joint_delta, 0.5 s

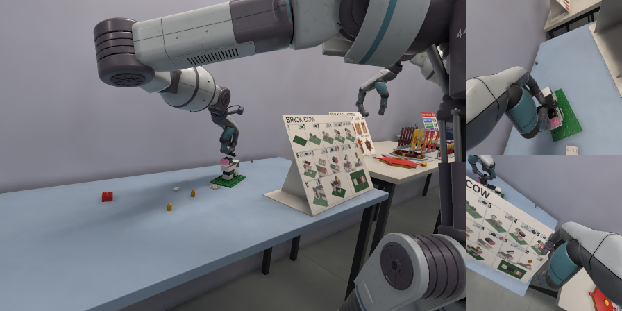R joints 82 55 -55 122 -107 86 -157, 594 -178 338, -17 -14 -98, 78 59 -22, 45, tips 21 26 153, 30 90 155, 5 91 154. L joints 30 76 -30 115 64 -45 10, 576 403 121, -3 1 -100, -91 42 3, 3, tips 23 -40 134, 27 -69 136, 9 -56 79. Torso joints 511. Base. Camera -554 477 394, 97 -8 -24, -6 -99 9

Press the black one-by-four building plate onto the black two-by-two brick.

R500500500500500500500501t500500500i500500500m500500500 L510484497497474466533498t503490495i502509495m500500499 B500500500
